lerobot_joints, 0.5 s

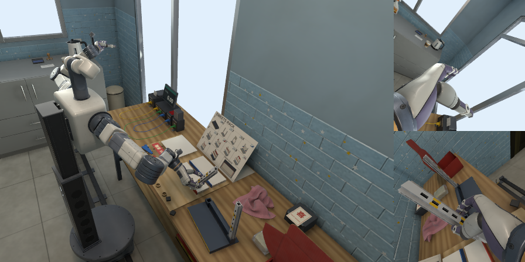R joints 45 90 -82 127 14 -94 -140, 397 -565 174, 80 -47 -38, -60 -73 -34, 29, tips 15 23 124, 23 67 125, 5 67 125, -10 43 56, -22 42 51. L joints 36 84 10 133 32 -100 142, 449 491 613, 99 10 -12, 11 -99 2, 96, tips 15 12 123, 21 -106 124, 4 -106 125, -13 -107 122, -28 -104 102. Torso joints 743. Base. Camera -315 -1251 1176, 57 60 -57, 75 -66 6
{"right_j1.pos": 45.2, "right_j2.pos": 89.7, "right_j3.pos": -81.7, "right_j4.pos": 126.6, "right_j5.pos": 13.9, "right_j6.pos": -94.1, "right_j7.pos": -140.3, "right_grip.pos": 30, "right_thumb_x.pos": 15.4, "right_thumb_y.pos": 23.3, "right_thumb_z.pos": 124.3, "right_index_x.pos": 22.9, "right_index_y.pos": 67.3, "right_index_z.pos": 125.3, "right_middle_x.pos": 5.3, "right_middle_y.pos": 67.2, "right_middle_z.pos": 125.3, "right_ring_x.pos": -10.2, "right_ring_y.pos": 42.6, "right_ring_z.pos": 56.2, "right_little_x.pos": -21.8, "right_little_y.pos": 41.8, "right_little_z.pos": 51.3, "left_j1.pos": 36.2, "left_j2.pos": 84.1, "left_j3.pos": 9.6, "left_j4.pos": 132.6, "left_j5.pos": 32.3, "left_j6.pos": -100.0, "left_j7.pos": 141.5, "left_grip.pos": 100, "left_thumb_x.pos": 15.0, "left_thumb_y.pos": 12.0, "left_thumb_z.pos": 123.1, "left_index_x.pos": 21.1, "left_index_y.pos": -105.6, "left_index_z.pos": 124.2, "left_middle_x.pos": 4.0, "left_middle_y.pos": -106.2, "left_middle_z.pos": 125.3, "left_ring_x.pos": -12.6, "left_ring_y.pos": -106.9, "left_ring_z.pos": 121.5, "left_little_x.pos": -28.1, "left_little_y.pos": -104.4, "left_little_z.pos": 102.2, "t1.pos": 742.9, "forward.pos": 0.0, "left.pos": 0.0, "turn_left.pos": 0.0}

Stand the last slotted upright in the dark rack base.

{"right_j1.pos": 39.6, "right_j2.pos": 93.0, "right_j3.pos": -85.9, "right_j4.pos": 122.2, "right_j5.pos": -12.8, "right_j6.pos": -90.0, "right_j7.pos": -137.5, "right_grip.pos": 15, "right_thumb_x.pos": 20.3, "right_thumb_y.pos": 63.9, "right_thumb_z.pos": 106.4, "right_index_x.pos": 21.3, "right_index_y.pos": 45.9, "right_index_z.pos": 117.3, "right_middle_x.pos": 5.4, "right_middle_y.pos": 47.1, "right_middle_z.pos": 115.7, "right_ring_x.pos": -10.5, "right_ring_y.pos": 42.1, "right_ring_z.pos": 55.7, "right_little_x.pos": -21.4, "right_little_y.pos": 41.4, "right_little_z.pos": 51.7, "left_j1.pos": 36.0, "left_j2.pos": 83.8, "left_j3.pos": 10.0, "left_j4.pos": 132.6, "left_j5.pos": 32.1, "left_j6.pos": -100.1, "left_j7.pos": 141.3, "left_grip.pos": 100, "left_thumb_x.pos": 15.0, "left_thumb_y.pos": 12.0, "left_thumb_z.pos": 123.1, "left_index_x.pos": 21.1, "left_index_y.pos": -105.6, "left_index_z.pos": 124.2, "left_middle_x.pos": 3.9, "left_middle_y.pos": -106.2, "left_middle_z.pos": 125.3, "left_ring_x.pos": -12.6, "left_ring_y.pos": -106.9, "left_ring_z.pos": 121.5, "left_little_x.pos": -28.2, "left_little_y.pos": -104.4, "left_little_z.pos": 102.2, "t1.pos": 743.0, "forward.pos": 0.0, "left.pos": -0.1, "turn_left.pos": 0.0}
